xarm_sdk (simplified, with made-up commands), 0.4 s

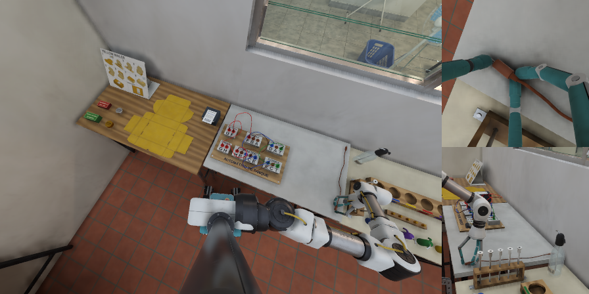R 99 -772 14, -17 6 -98, 92 -34 -18, 23, tips 0 -40 200, 6 3 200, -6 3 200. Base. Camera 37 -9 1109, 36 3 -93, 8 -100 -1
arm.set_servo_cartesian([99.1, -771.6, 13.7, -169.7, 0.1, 69.7])
arm.set_gripper_position(112)
arm.move_thumb(0.0, -39.9, 199.7)
arm.move_index(5.9, 3.3, 199.6)
arm.move_middle(-6.2, 3.3, 199.6)
base.move(0.0, 0.0, 0.0)

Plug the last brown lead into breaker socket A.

arm.set_servo_cartesian([101.1, -772.5, 17.0, -149.0, 0.4, 69.8])
arm.set_gripper_position(108)
arm.move_thumb(0.0, -40.4, 199.1)
arm.move_index(5.7, 3.3, 199.8)
arm.move_middle(-6.0, 3.2, 199.8)
